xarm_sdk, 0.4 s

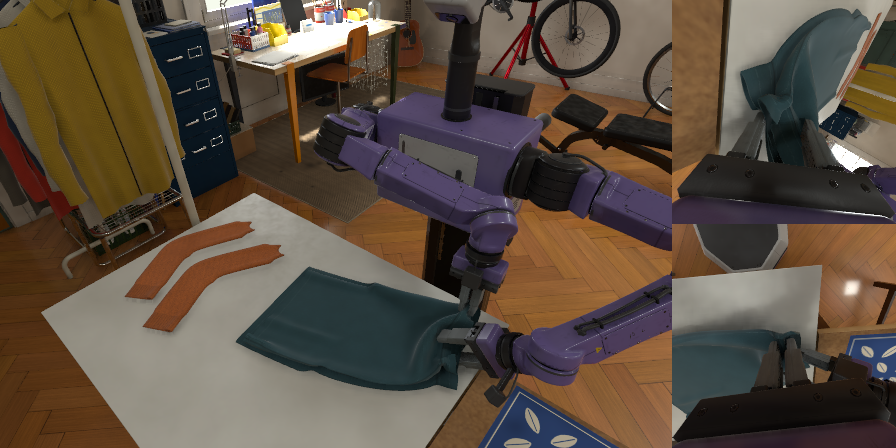R 302 199 894, 13 -1 -99, -9 100 -2, 11. L 374 209 841, -2 -80 -60, 9 -60 80, 51. Base. Camera 904 401 1567, -58 -54 -60, -65 76 -5
right.set_servo_cartesian([301.5, 199.3, 894.5, -178.9, 7.6, -174.9])
right.set_gripper_position(95)
left.set_servo_cartesian([374.2, 209.4, 840.8, 127.0, 5.1, 2.2])
left.set_gripper_position(459)
base.move(0.0, 0.0, 0.0)

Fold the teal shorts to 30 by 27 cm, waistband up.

right.set_servo_cartesian([301.8, 199.7, 884.5, -179.0, 6.3, -174.9])
right.set_gripper_position(52)
left.set_servo_cartesian([393.5, 214.9, 836.1, 127.0, 4.8, 2.3])
